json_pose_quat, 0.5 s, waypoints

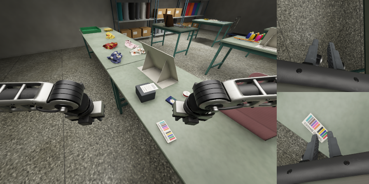R 347 -184 161, 27 -4 -96, -16 -99 0, 21. L 345 182 161, 27 4 -96, 14 -99 0, 21. Base. Head 0 43. Camera 122 0 527, 73 0 -68, 0 -100 0
{"right": {"position": [0.347, -0.184, 0.161], "rotation": [0.011, 0.987, -0.079, 0.138], "gripper": 0.021}, "left": {"position": [0.345, 0.182, 0.161], "rotation": [0.012, -0.988, -0.071, -0.140], "gripper": 0.021}, "base": [0.000, 0.000, 0.000], "head": [0.000, 0.751]}

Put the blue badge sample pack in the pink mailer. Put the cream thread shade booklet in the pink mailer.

{"right": {"position": [0.411, -0.197, 0.142], "rotation": [0.017, 0.927, -0.356, 0.116], "gripper": 0.093}, "left": {"position": [0.344, 0.099, 0.143], "rotation": [0.009, -0.989, -0.097, -0.112], "gripper": 0.089}, "head": [0.001, 0.749]}
